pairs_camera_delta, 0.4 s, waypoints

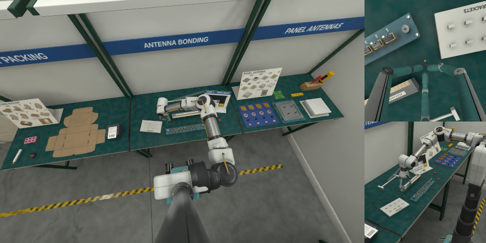R -155 -22 1217, 0 41 91, -68 -67 30, 12, tips 0 -13 199, 10 6 199, -10 6 199. Base. Camera 1160, 0 -41 -91

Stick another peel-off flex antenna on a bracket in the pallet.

position x=+0 y=+6 z=+13 grip=-12 thumb thumb_x=+0 thumb_y=+9 thumb_z=-2 index index_x=-9 index_y=-6 index_z=-4 middle middle_x=+9 middle_y=-6 middle_z=-4 | base forward=+0 left=+0 turn_left=+0.0
